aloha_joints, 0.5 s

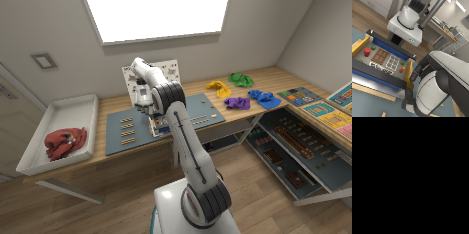R joints -8 47 56 -47 146 140, 614 94 82, 0 -1 -100, -99 17 0, 11, tips 24 43 155, 25 88 156, 9 64 89, -15 61 80, -31 59 73. Torso joints 403. Base. Camera 17 130 669, 64 -23 -74, -34 -94 0
[-0.135, 0.828, 0.985, -0.828, 2.543, 2.444, 0.08, 0.024, 0.043, 0.155, 0.025, 0.088, 0.156, 0.009, 0.064, 0.089, -0.015, 0.061, 0.080, -0.031, 0.059, 0.073, 0.403, 0.000, 0.000, 0.000]

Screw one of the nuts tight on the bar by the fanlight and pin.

[-0.327, 0.680, 1.234, -1.135, 2.235, 1.808, 0.11, 0.024, 0.041, 0.154, 0.024, 0.092, 0.156, 0.008, 0.062, 0.105, -0.014, 0.057, 0.090, -0.030, 0.055, 0.082, 0.403, 0.000, 0.000, 0.000]
